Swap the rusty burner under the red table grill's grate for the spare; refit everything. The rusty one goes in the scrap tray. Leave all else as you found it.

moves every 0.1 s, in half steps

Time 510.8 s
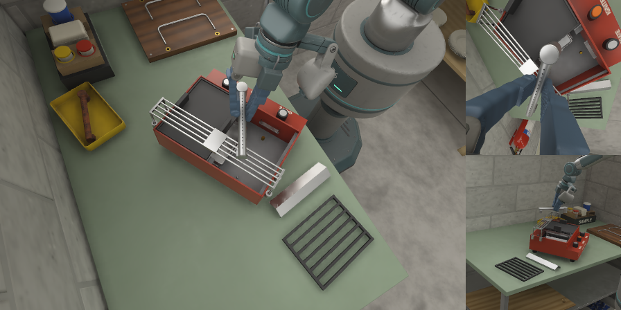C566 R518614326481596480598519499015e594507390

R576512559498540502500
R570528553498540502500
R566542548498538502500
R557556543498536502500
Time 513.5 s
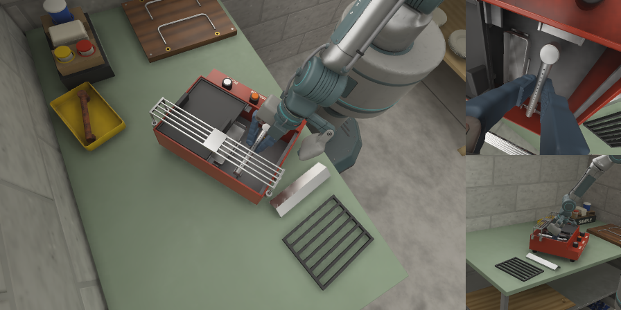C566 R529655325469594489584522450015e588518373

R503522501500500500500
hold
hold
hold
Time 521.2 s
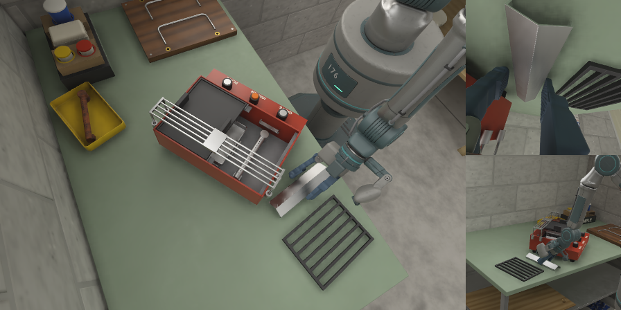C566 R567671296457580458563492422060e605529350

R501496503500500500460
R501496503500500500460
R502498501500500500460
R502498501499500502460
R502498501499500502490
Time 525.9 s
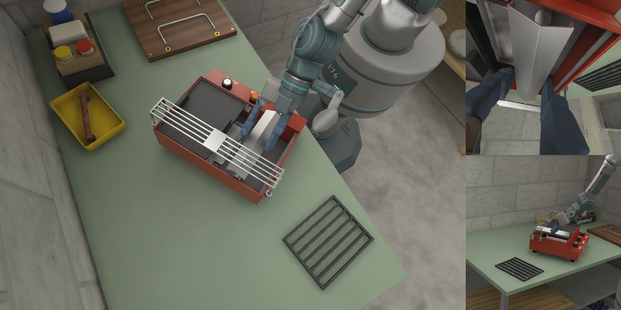C566 R532641319473580446585494448051e590510387

hold
hold
R501496502
hold
R501500502498500497500
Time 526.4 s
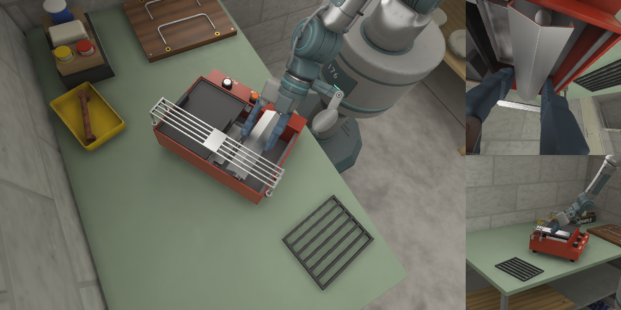C566 R532642319473580446585494448051e590511387

R500508503496498495500
R498522501
R500532503
R501534502
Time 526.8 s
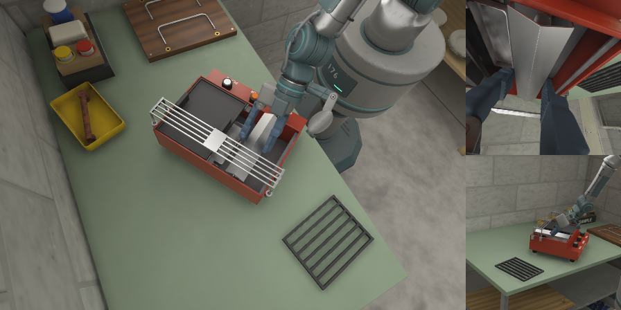C566 R531646319475580445586491449051e586513385

R501528502
R501514502
hold
hold
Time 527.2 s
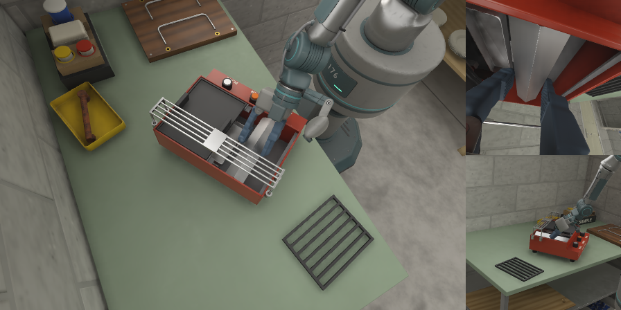C566 R531650319475580445585491449051e584516383

hold
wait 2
R501500502
R501504502498502501500
R501508502
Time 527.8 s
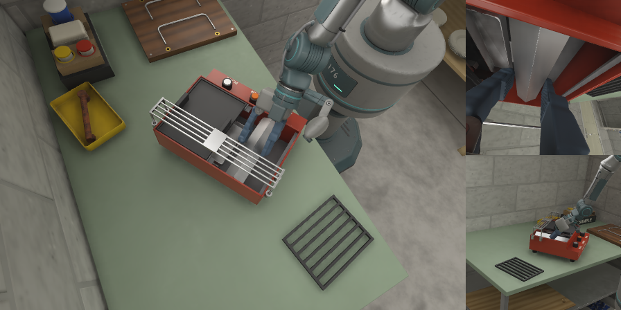C566 R531651319475579445585491449051e583516383

R502508503
R502508503501500502500
R501508502
R501510502
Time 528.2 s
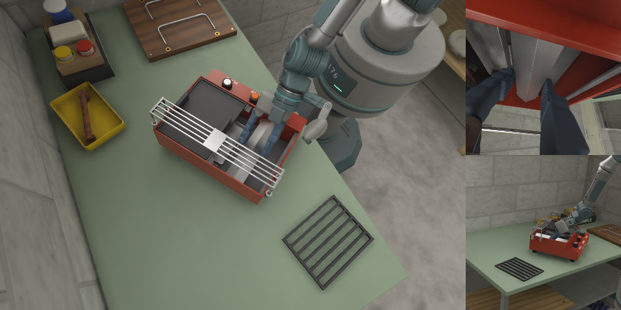C566 R532653319474580445585492448051e582517381

R501508502
R501496502
hold
R501496502
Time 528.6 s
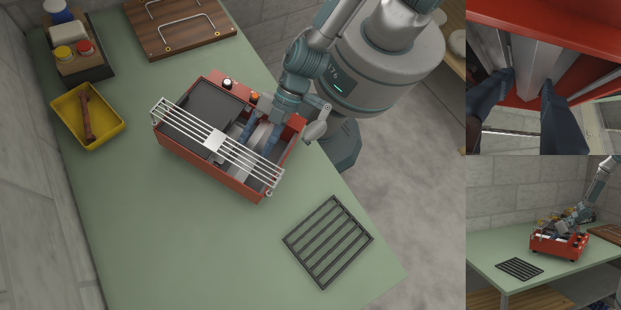C566 R532654319474580445585492448051e582518381

hold
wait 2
R501498502500500500510
R501498502500500500507
hold
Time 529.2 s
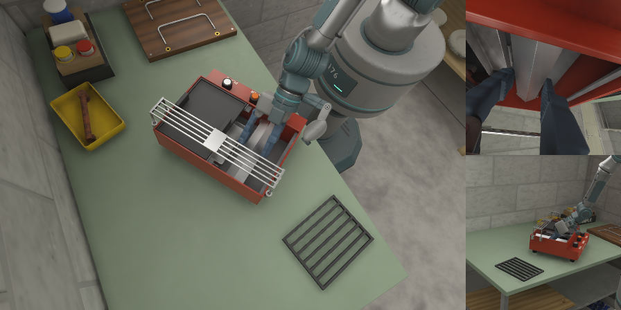C566 R532654319474579445585492448053e582518381

hold
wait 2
R501496502
R503484500
R506466501
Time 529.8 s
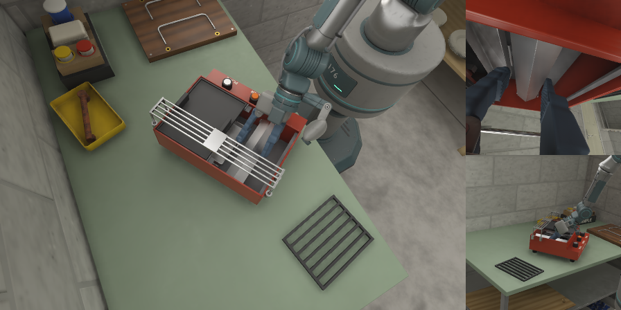C566 R532653319474580445585492448058e583517382

R510438510
R516418521
R523418533
R529436538500500497500
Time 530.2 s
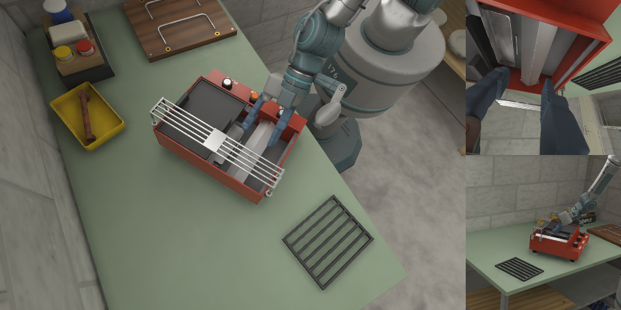C566 R534639323474579445585492448058e593508390

R537460522503502498500
R543478494505506496500
R555492459509510498500
R559500436510514500500
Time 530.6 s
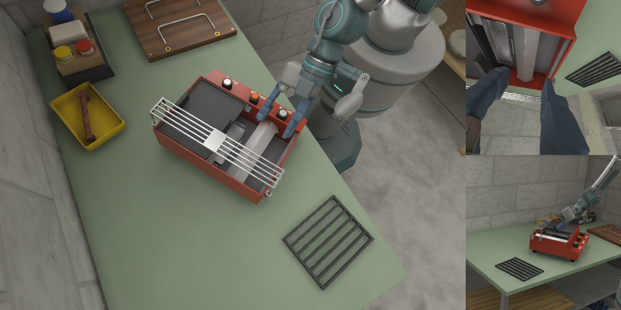C566 R543633322473582449583493444058e602503392

R562504430510514499500
R556506436509512498500
R547508448507510496500
R542510454506508495500
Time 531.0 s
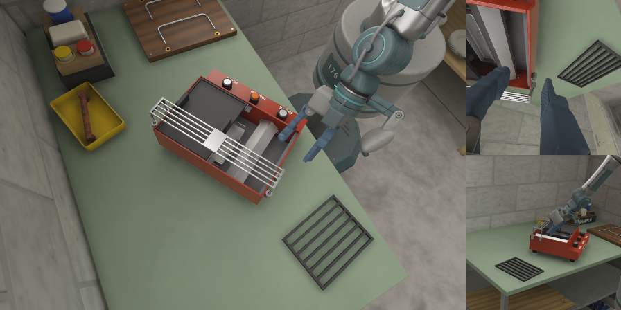C566 R553634310469585457577496437058e608504384

R543512458506508492500
R548518449507508490500
R560528435510508485500
R568540427513508481500
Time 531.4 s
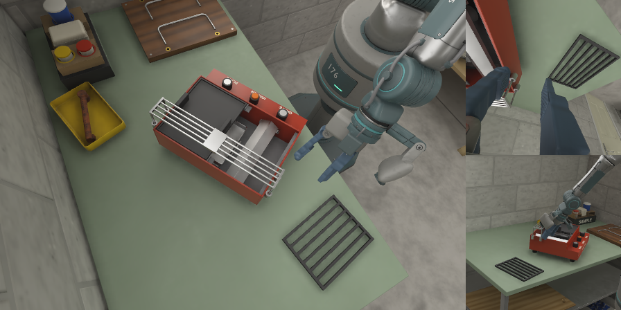C566 R564638298473590465572495431058e610508375

R573548426512510481500
R571552427512510484500
R569554430512510484500
R559556432512510486500
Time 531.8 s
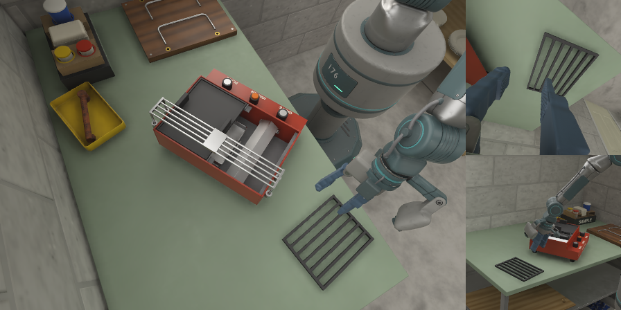C566 R579649282482595476566494425058e612518359

R545562441510510487500
R527560455506506492500
R508550473
R497530488498500499500
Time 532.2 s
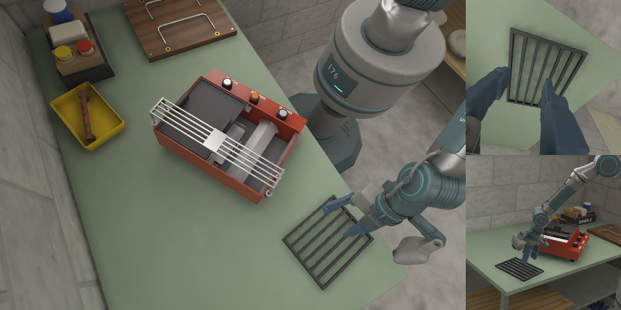C566 R585662272486597482562495422058e612530346

R497512498498500499500
hold
R500496503
hold
hold
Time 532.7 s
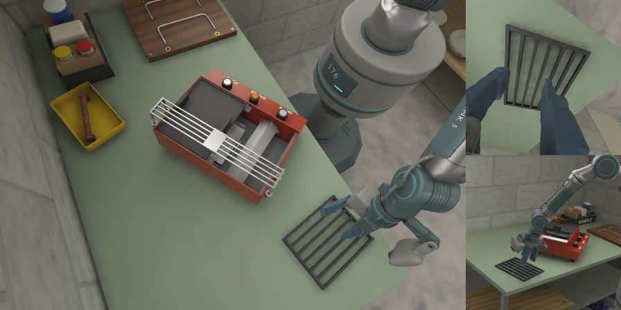C566 R585664271487597482562494422058e611531345

R489506495
R478518486
R471526482
R476522482
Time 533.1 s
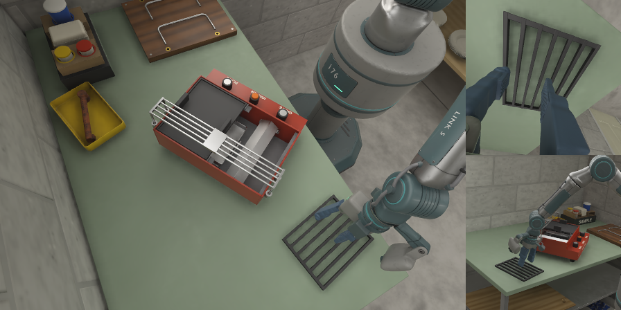C566 R581668268487598482562494422058e609536343

R485512489
hold
hold
hold
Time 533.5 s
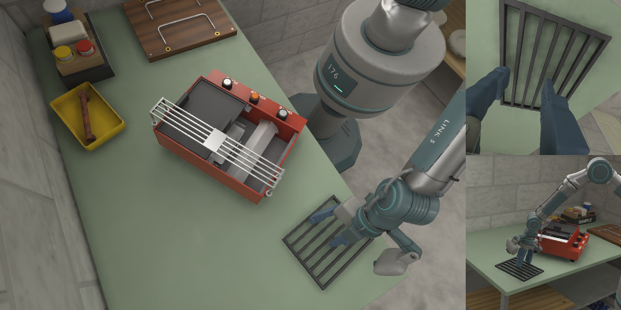C566 R579669267487597482562494422058e608538341

hold
hold
R500502503
R500506503
R503510502502500501500
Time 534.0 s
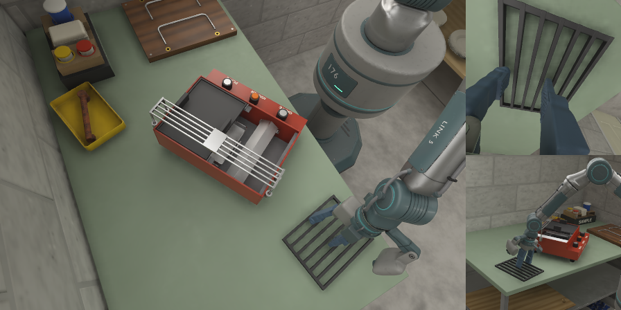C566 R579671267487597482562494422058e608538341

R502508501
R500508503
R499508504
R500510503
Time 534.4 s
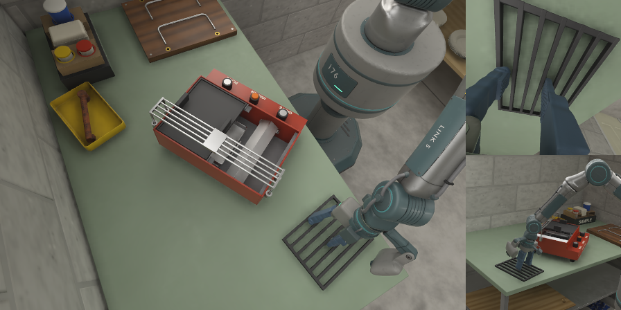C566 R579673267486598483562495422058e608540340

R500510503
R500506503
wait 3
R500506503500500500460
R500506503500500500460
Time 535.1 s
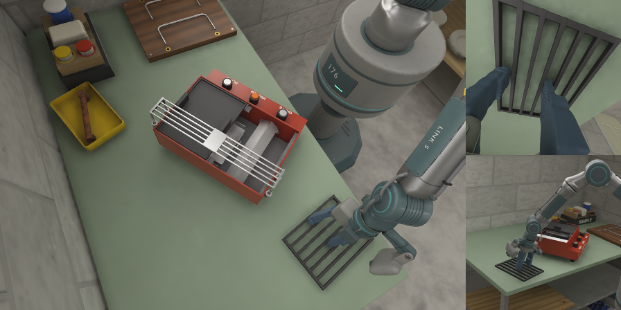C566 R579673267487598483562495422058e607541339

R500506503500500500460
R502506501498500499460
R502506501498500499490
R502506501498500499490
R502506501498500499490
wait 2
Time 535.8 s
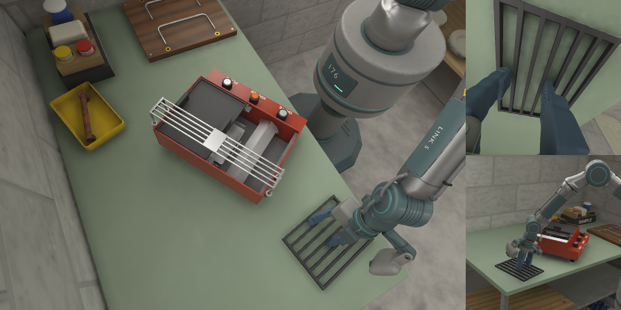C566 R579673267486598483562495422055e607541339

hold
R502502501
R502492501
R502478501
R502460501
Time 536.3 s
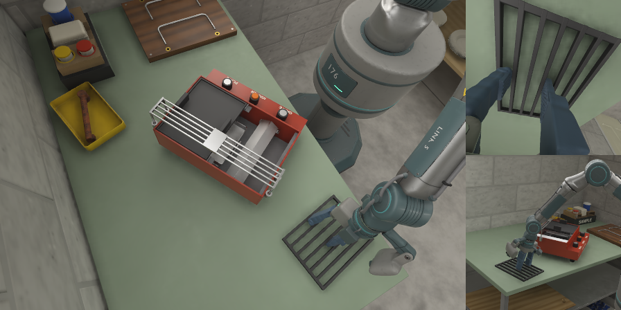C566 R579673267487598483562495422055e607540340

R502448501
R502446501
R502460501499500502500
hold
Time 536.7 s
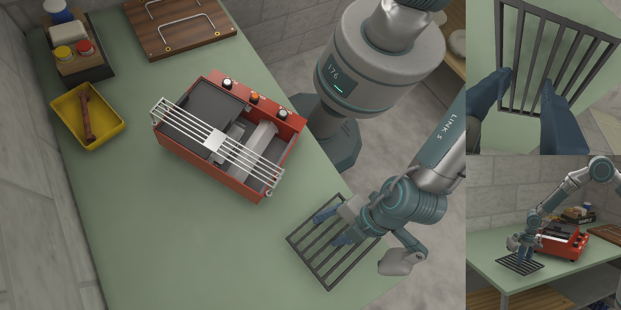C566 R579665267487598483562494422055e608535343

hold
hold
R501482513
R504472525500498500500
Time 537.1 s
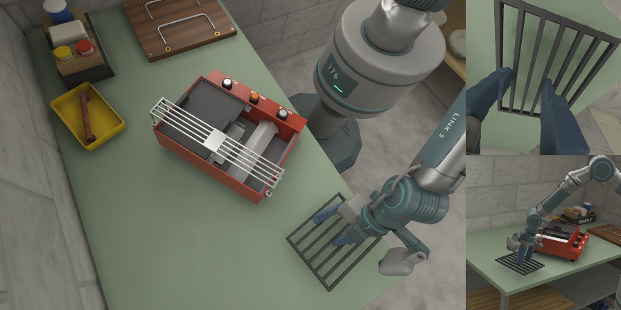C566 R579665267487598483562494422055e609535344

R507460545500494500500
R510452560500494500500
R513442578500492500500
R515434588500492500500
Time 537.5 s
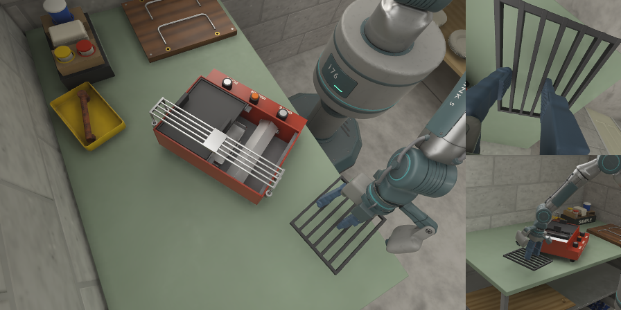C566 R581657279488598482565494425055e610524353

R516432592502492501500
R514430595502492501500
R512432597502490501500
R507434597500490500500
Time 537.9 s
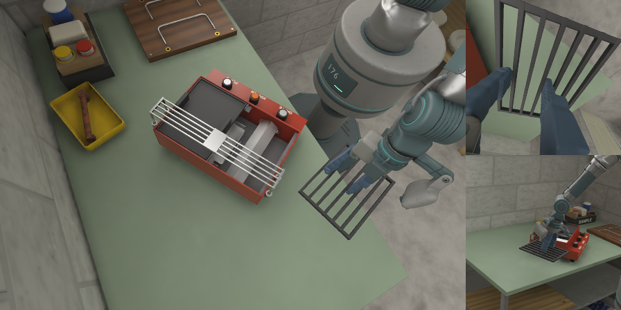C566 R584646295488597481570494429055e614510370

R494440598501490499500
R476444599503488500500
R458456596501488501500
R441466592501488501500
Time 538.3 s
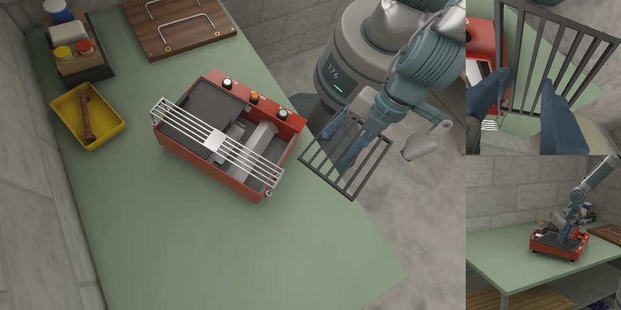C566 R580634318491597480577494436055e616501387

R424480582501490501500
R414490574503490500500
R407498566501492502500
R403502561501492502500
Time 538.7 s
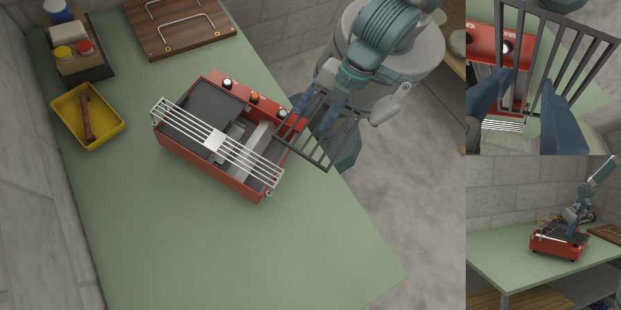C566 R563633333493598479582494442055e610500395

R404504556501492502500
R410506549501492502500
R423508530501494502500
R436510510501496502500
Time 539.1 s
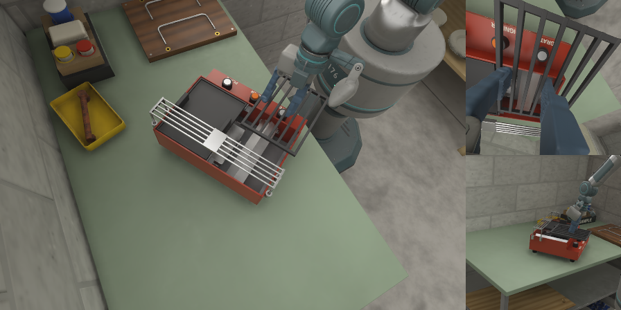C566 R547636342494598479585494447055e600503395

R452514482
R459514460
R460510440498500501500
R457502430
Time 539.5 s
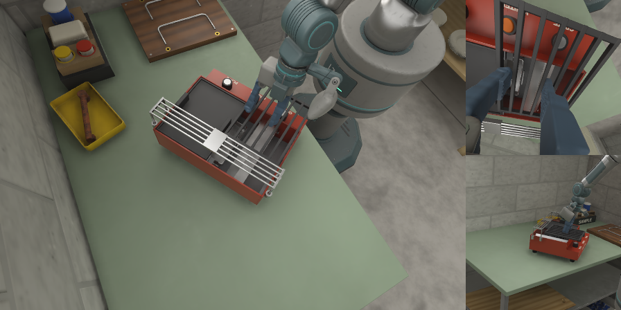C566 R536640335494598480585494448055e592509389

R459496434
R466494445
R477500462
R488508479
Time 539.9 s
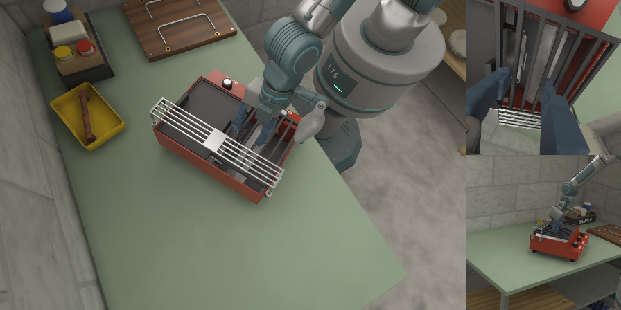C566 R528642323494598480585494448055e586515382

R496504493
hold
hold
hold
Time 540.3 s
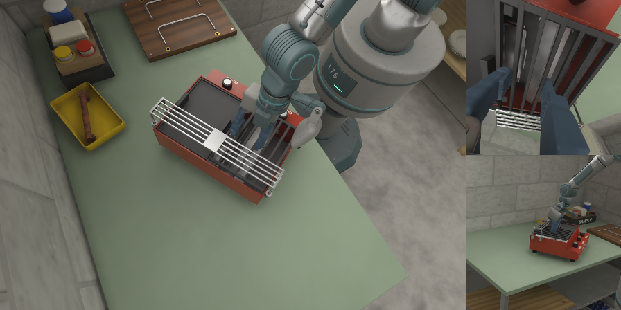C566 R528643322494598479585494448055e585516381

hold
R499492503
R499494503
R499498506502500499500
R501500504
R501502504
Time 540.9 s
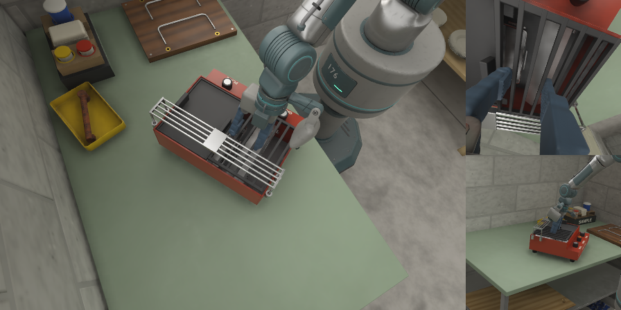C566 R527645322495598480585494448055e584517380

R504500502
R504498502
R504496499
R503498501
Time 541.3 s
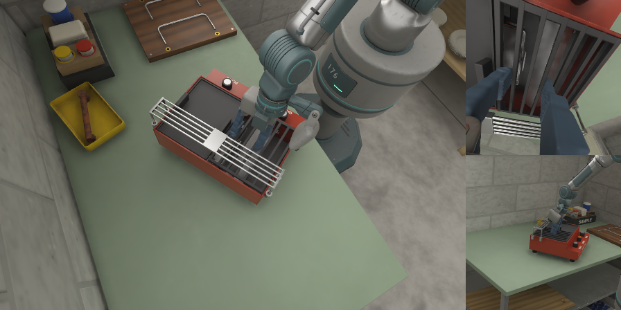C566 R528646322494598480585494448055e584517379

R501502502
R501502504
R502502503
R502504503
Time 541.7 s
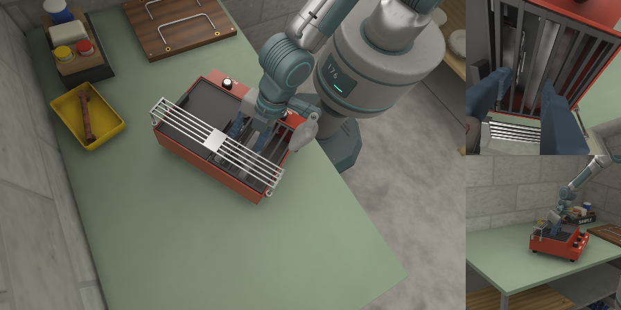C566 R528648322494598480585494448055e583518379

R501508502
R501492502
hold
hold
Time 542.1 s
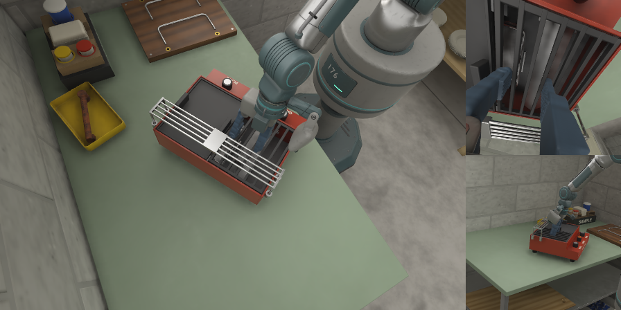C566 R528648322494598480585494448055e583518379

hold
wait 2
R501498502500500500510
R501498502500500500504
hold
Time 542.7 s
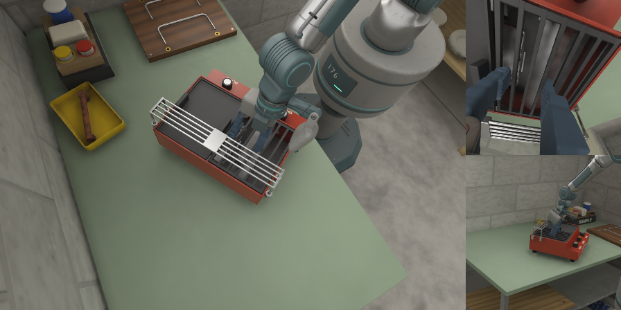C566 R528648322494598480585494448061e583518379

R499498503500500500497
R501494504
R503480505
R508462512
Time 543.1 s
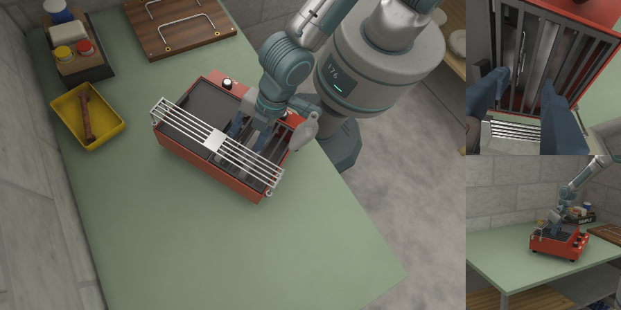C566 R528647322494598480585494448058e584518379

R519446528
R529438548
R540430565
R545426571
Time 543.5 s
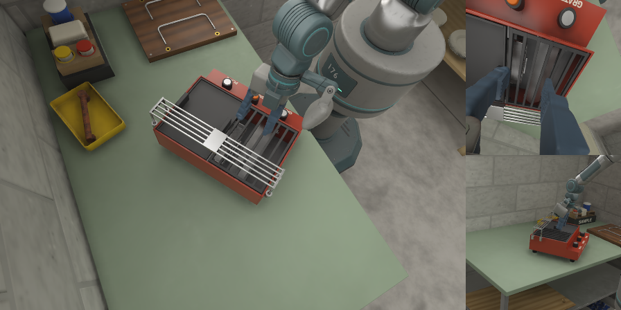C566 R532636329494598479585494448058e593509388

R545426571
R540436565
R530452550
R521468532
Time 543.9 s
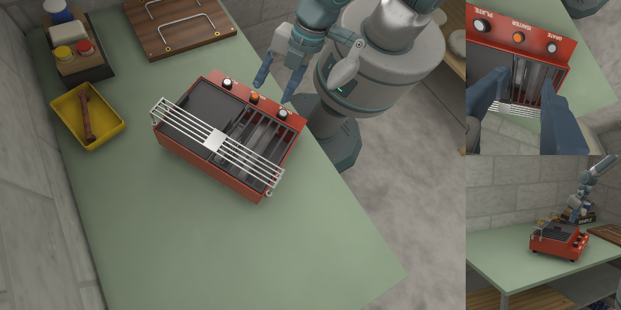C566 R541622343494598479585494448058e605500400

R511484517
hold
hold
hold
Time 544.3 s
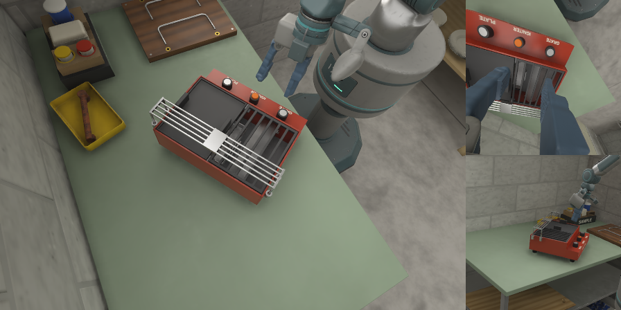C566 R542620345494598480585494448058e607499402

hold
hold
R503498501
hold
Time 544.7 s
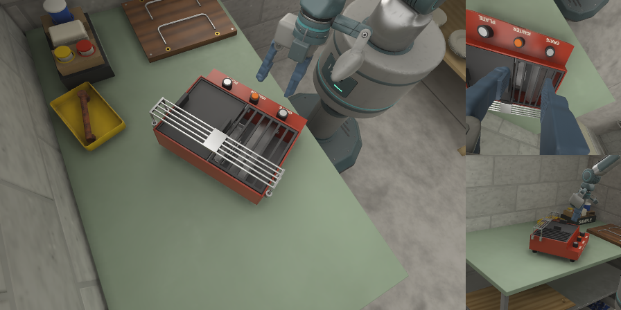C566 R542620345494598480585494448058e607499402

hold
hold
hold
hold
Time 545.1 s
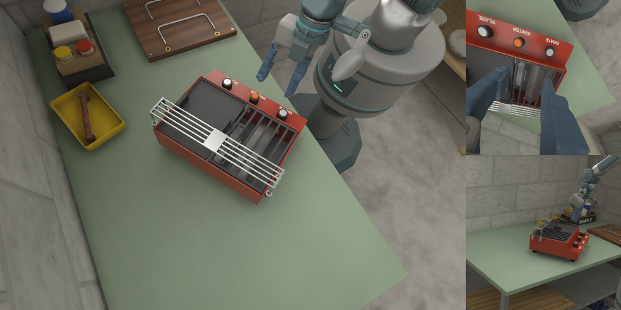C566 R542620345494598480585494448058e607499402

done
